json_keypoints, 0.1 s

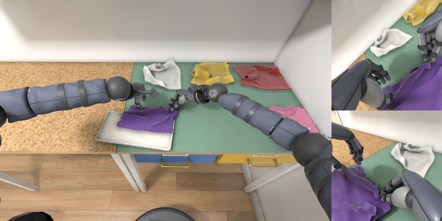R 583 17 835, -28 53 -80, 89 46 0, 0, tips 14 44 125, 22 54 127, 4 53 127, -13 47 122, -27 49 109. L 567 151 877, 4 -2 -100, -100 6 -4, 28, tips 15 -25 124, 21 -68 125, 4 -68 125, -12 -68 122, -28 -71 109. Base. Head 5 52. Camera 125 7 1401, 61 5 -79, 9 -100 0
{"right": {"points": [616.2, -46.8, 931.3, 573.9, 12.2, 835.2, 591.7, 21.4, 835.1], "thumb": [13.7, 43.7, 125.3], "index": [21.6, 54.1, 126.7], "middle": [4.2, 53.0, 126.8], "ring": [-12.8, 46.7, 121.8], "little": [-27.4, 49.2, 109.0]}, "left": {"points": [562.0, 153.9, 997.1, 543.1, 152.7, 876.2, 591.0, 149.6, 878.2], "thumb": [14.9, -25.2, 124.2], "index": [21.0, -68.3, 125.4], "middle": [3.9, -68.0, 125.1], "ring": [-12.3, -68.3, 122.1], "little": [-27.7, -70.8, 109.3]}, "base": [0.0, 0.0, 0.000], "head": [0.086, 0.906]}

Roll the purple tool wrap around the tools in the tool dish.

{"right": {"points": [616.4, -46.9, 931.3, 574.0, 12.0, 835.2, 591.8, 21.2, 835.2], "thumb": [17.4, 68.8, 115.2], "index": [19.9, 36.7, 120.1], "middle": [4.7, 44.8, 122.8]}, "left": {"points": [575.0, 177.5, 995.0, 552.6, 179.5, 874.7, 600.5, 175.6, 875.3], "thumb": [15.1, -25.0, 124.2], "index": [21.0, -68.3, 125.3], "middle": [3.9, -68.1, 125.0], "ring": [-12.3, -68.4, 122.1], "little": [-27.7, -71.0, 109.3]}}
